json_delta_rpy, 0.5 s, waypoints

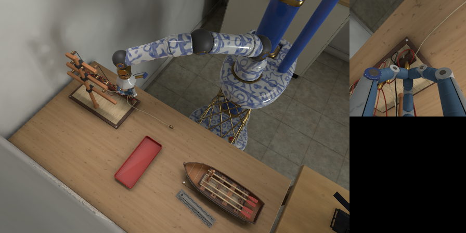R 488 -434 111, -1 1 -100, 95 32 -1, 0, tips 0 -6 135, 7 5 135, -7 5 135. Base. Camera 964 77 1152, -42 -21 -88, -54 84 6

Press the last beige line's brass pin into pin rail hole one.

{"arm": {"position": {"x": -0.6, "y": -3.1, "z": -25.8}, "rotation": {"roll": -0.4, "pitch": -0.2, "yaw": 0.3}, "grip": 0.21, "thumb": {"thumb_x": 0.0, "thumb_y": 24.6, "thumb_z": -24.0}, "index": {"index_x": -29.1, "index_y": -17.6, "index_z": -35.8}, "middle": {"middle_x": 29.5, "middle_y": -17.6, "middle_z": -36.4}}}
